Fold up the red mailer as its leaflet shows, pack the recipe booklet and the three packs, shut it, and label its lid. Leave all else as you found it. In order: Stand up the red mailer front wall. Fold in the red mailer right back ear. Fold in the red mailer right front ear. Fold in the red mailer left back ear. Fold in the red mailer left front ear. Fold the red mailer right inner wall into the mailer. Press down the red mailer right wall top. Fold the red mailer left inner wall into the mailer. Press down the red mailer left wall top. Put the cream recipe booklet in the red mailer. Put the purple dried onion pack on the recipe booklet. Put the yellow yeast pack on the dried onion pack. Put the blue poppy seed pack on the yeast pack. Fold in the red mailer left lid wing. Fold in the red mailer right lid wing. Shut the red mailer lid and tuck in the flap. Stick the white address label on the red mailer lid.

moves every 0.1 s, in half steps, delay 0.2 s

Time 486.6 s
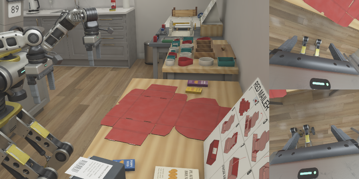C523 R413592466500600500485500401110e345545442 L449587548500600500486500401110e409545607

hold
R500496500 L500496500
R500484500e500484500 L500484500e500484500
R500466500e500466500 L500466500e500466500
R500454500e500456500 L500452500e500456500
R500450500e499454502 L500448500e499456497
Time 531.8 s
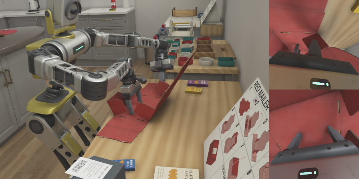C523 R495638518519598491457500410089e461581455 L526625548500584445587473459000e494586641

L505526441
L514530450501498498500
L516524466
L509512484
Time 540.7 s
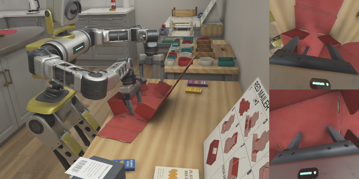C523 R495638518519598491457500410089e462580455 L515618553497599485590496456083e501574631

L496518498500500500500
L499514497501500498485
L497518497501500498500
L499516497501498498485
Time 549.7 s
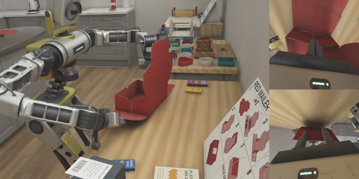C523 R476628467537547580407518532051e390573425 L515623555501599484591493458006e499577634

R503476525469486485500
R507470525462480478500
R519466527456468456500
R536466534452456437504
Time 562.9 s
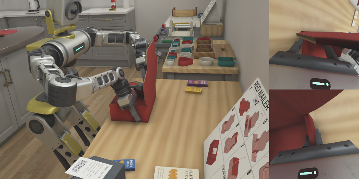C523 R497637491539592491479500402009e439576434 L510623545521586453466461414066e497581639

L500542515537482485500
L498540516518490492481
L503532523508494497500
L501524520501498503481
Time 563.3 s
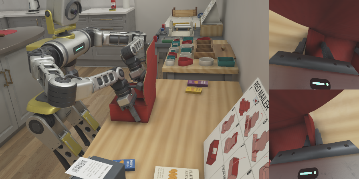C523 R497637490539591491479499402009e439576434 L510631547541590489478499403039e502580623

L504514521
L503516519503500503490
L502518516506500502490
L503518514508498501490
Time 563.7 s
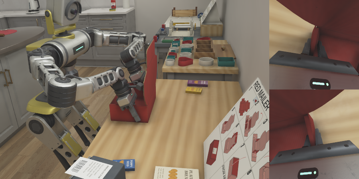C523 R497637491539591491479500402009e439576434 L510633549542590488478497402021e501581627

L503518514508498501490
L502518512506498502491
L501518509506500502493
L500516504504500502495
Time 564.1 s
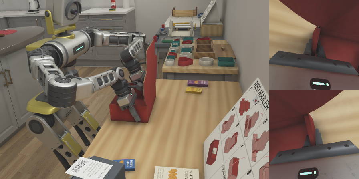C523 R497637491539591491479499402009e439576434 L511633550543590489479498402011e501581627

L500516504501500503495
hold
L500516504501500503508
L498524504
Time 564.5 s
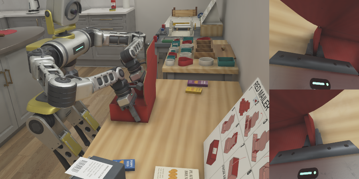C523 R497637491539591491479499402009e439576434 L511633550543590491479500402009e502581626

L499534502
L499544502
L499548502
L499542502
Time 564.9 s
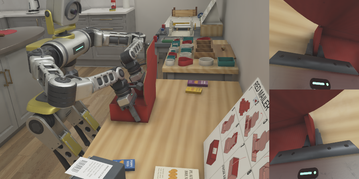C523 R497637491539591491479499402009e439576434 L511636550543590491479500402010e501582626

L501540503499500502510
hold
hold
L503534503
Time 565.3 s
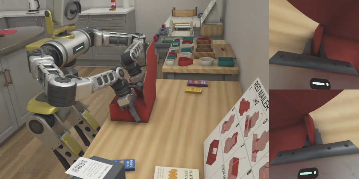C523 R497637491539591491479499402009e439576434 L510637550540591490478499402020e501583626

hold
L505534504502498496491
hold
hold
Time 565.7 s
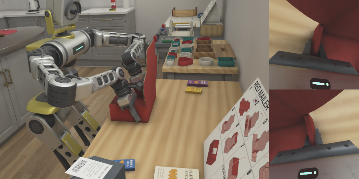C523 R497637491539591491479499402009e439576434 L510637550539591490478499402012e501583627

hold
hold
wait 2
R502506501500500496504 L504518502
R502500501500500496523 L502502501500498496521
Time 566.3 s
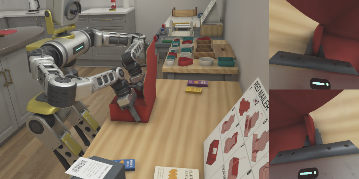C523 R497637491539591491479499402009e439576434 L510637550539591491478500402012e501583626

R502490501 L502490501
R500478500500500496504 L502478501498500495517
R500458500e497474497 L501460503
R500440500 L501442503
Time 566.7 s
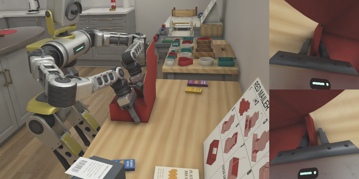C523 R497634491541591491479500402036e439575434 L510634550540591491478500402037e502581626

R500412496 L500414504
R494394489502506501505 L497396512500496500500
R477408467505528504500 L492404540495478511500
R461440443509552510508 L488428571490458524500
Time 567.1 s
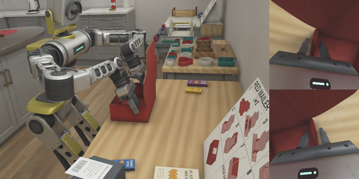C523 R497619490541591491478500402042e437566433 L510620551541591491478500402037e502572627

R452472428514572514500 L483460593485440535500
R450492423517584518507 L481482605484430543503
R449502420517588518500e449500481 L477494609484426545500
R451504419517588518508e447502482 L471496607482426544500
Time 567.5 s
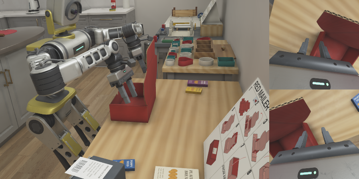C523 R487608475526595483434504425056e428563429 L507606570522597494520490403040e495569643

R467506413516588513500e450506486 L447498591477426540500
R487510410518588508507e451512486 L431498569475430535500
R515514411519586497500e466510493 L450500538485456522500
R541518415518586488508 L482500512494484508500
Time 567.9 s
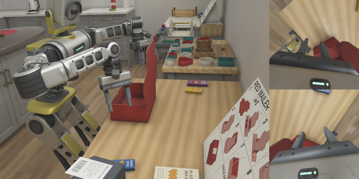C523 R480609457506599487402503482071e417564426 L496605589498598483570489429040e477570665

R560520419518584483500
R564518423518584482507
R567518426517586479500
R570518425517586479508
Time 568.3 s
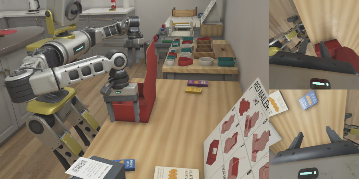C523 R491612439510599496412511545086e415566425 L494604591496598480575489435040e473570667

R570518425517586481500
R567518426517586481508
R567518426517584481500
R569520427517582481505e541506510
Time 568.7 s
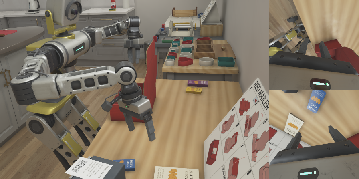C523 R505616423522597499460510591102e421569426 L494605591496598480575490434040e473570667

R569534431514574482500e551508517
R566548441511560485500
R548556462506534492500
R528552484
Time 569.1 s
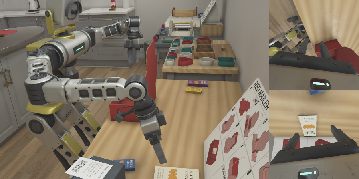C523 R518623408532595495514501599107e431571430 L494605591496598480575490434040e473570667

R514532497
hold
hold
hold
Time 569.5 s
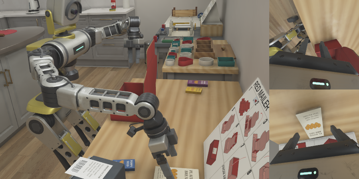C523 R522631406533594494519500598107e436574432 L494605591496598480575490434040e473570667

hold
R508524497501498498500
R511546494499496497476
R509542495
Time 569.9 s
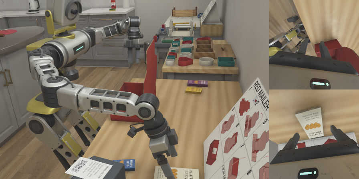C523 R523632405534594494518500598107e437575433 L494605591496598480575490434040e473570667

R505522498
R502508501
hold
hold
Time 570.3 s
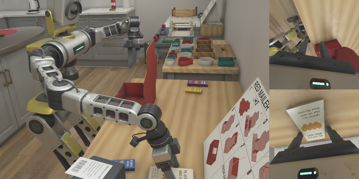C523 R524638405534594494517500599083e439578434 L494605591496598480575490434040e473570667

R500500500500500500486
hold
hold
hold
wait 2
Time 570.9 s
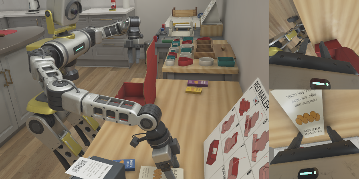C523 R524638405534594494517500599077e438578434 L494605591496598480575490434040e473570667

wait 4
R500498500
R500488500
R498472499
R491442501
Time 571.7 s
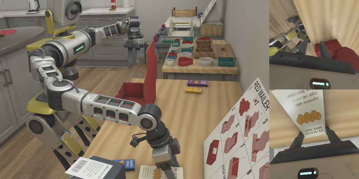C523 R524637405534594494517500599075e438577434 L494605590496598480575490434040e473570667

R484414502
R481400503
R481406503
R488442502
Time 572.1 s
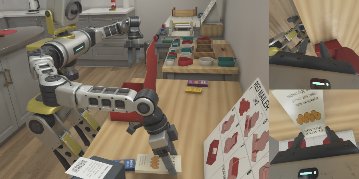C523 R521621405535594494517500599075e434571431 L494605591496598480575490434040e473570667

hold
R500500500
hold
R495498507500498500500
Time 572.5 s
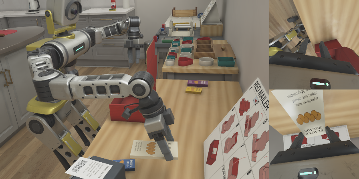C523 R520614405534594494517500599075e432568431 L494605590496598480575490434040e473570667

R470496537500484500500
R439492570500468500500
R420488588502460501500
R417488596501456503500
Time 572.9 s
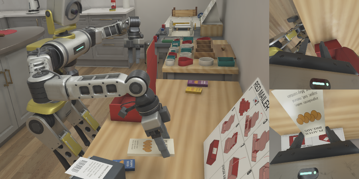C523 R511612415535594499502501600075e423568427 L494605590496598480575490434040e473570667

R416490598501454503500
R415490597502456501500
R414490599502456501500
R416488599501454503500
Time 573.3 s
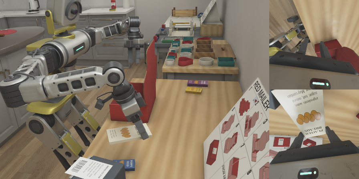C523 R496610434534594508474501596075e406569424 L494605591496598480575490434040e473570667

R423490602501454503500
R435490610502454501500
R460494618502454501500
R490496624501454503500e555492499 Le502500501
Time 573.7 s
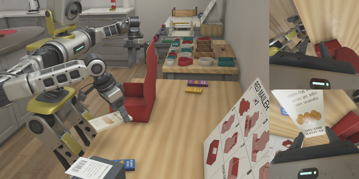C523 R478608459528594520440501580075e396569424 L494605591496598480575490434040e473570667

R515498627501454503500e591490501
R525498627500454500500e608486510
R526500625500454500500e619492521 Le501496503
R529498624500454500500e621492531
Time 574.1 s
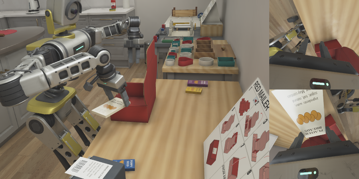C523 R482608486519594528417500555075e413567425 L494605591496598480575490434040e473570667

R529504623502454501500
R530514621503456499500
R526546595503468499500
R522584561500484500500
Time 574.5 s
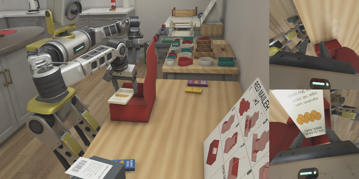C523 R488610512508594534403500525075e439566434 L494605591496598480575490434040e473569667

R516604528501494498500
R510606506e506542507
R503588497e497532501
R502564496e496530500
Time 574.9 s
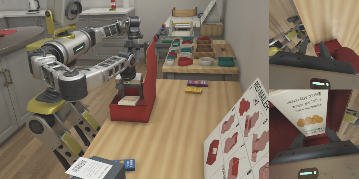C523 R491629518507594534402500520075e447575439 L494605591496598480575490434040e473569667

R501534498
R500526496499502502514
hold
hold
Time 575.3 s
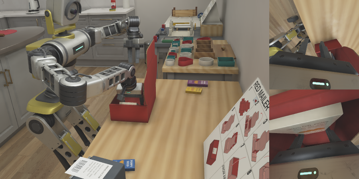C523 R491635518508594535402500520080e447578439 L494605591496598480575489434040e473569667

hold
hold
hold
hold
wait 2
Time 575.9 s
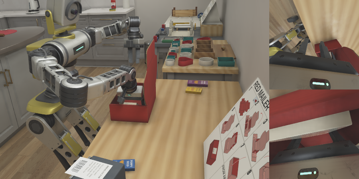C523 R491637517507594534402500521089e447579440 L494605591496598480575490434040e473569667

hold
R498500499
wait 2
R498490495474500506500
R498480488448500511500
R499472487442500510500
R498474484449500509481
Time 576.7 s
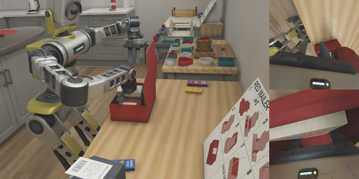C523 R491636517504597522402500521089e454574445 L494605590496598480575490434040e473569667

R498482488467500506500
hold
hold
hold
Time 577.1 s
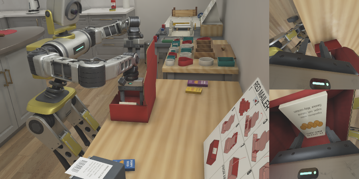C523 R490632514498600491402500521074e462568454 L494605591496598480575490434040e473569667

hold
R499500502
R502498512502500501500
R504496521507500499500
R507500531519500497500
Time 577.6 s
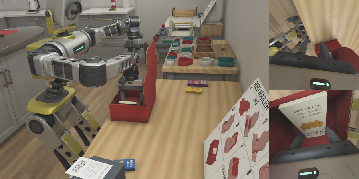C523 R491632515498600492402500521074e462569454 L494605590496598480575490434040e473569667

R507506535531498493500
R508510538541500491500
R507512540548500489500
R506514537548500489500
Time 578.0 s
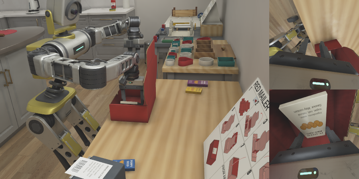C523 R492633522503599513402500521074e459573451 L494605591496598480575490434040e473569667

R507514531545500490500
R505514524537500494500e467532475
R504514517528500494500
hold
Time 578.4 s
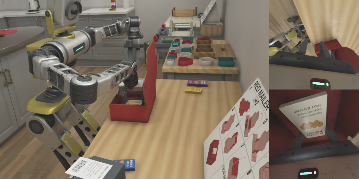C523 R494636529509590544402500521074e451582444 L494605590496598480575490434040e473569667

R499502502504500500515
hold
hold
R500502500
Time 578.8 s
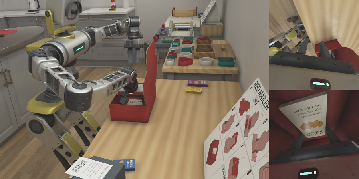C523 R494637530510586550402500521089e449584443 L494605591496598480575490434040e473569667

hold
hold
R500500500
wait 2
R500444500 L546510498504518491508
R499390497 L596518494509536484515
R495372485 L615522493512542481500
